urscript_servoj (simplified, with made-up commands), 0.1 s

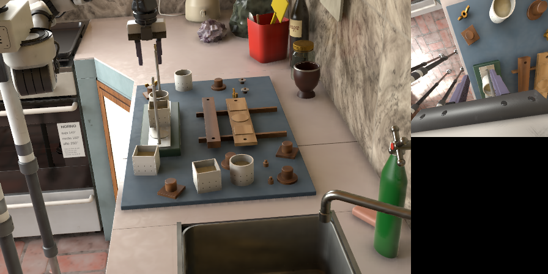R joints -99 103 69 125 -114 -99 60, 537 197 170, 0 0 -100, 100 0 0, 46. Torso joints 671. Base. Camera 641 -1421 767, 3 88 -48, 100 -6 -6
servoj([-1.7336, 1.8036, 1.2007, 2.1868, -1.9819, -1.7257, 1.0416])
rq_move(148)
set_torso([0.671])
set_base([0.000, 0.000, 0.0000])

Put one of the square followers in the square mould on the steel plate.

servoj([-1.8082, 1.7865, 1.2658, 2.1322, -1.9156, -1.7084, 1.1892])
set_base([0.000, 0.000, 0.0001])
